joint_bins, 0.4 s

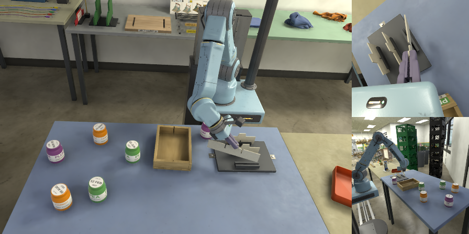R joints 30 33 10 115 44 61 27, 535 -37 110, 27 70 -66, 93 -36 0, 2. Torso joints 506. Camera 1249 -327 803, -78 7 -63, 3 100 7

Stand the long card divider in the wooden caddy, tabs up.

140 114 116 149 169 109 129 1 128
